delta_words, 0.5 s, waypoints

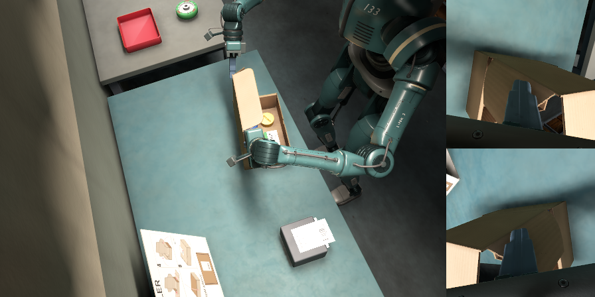R -75 1079 897, -8 79 -61, -11 60 79, 0. L -30 1077 611, -26 78 57, -11 -61 79, 0. Base. Camera 1290, -9 87 49, 100 10 0

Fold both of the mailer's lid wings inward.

R right 4 up 1 near 24 tipaway 0 L left 2 away 11 tipaway 0 open 1 B500500500
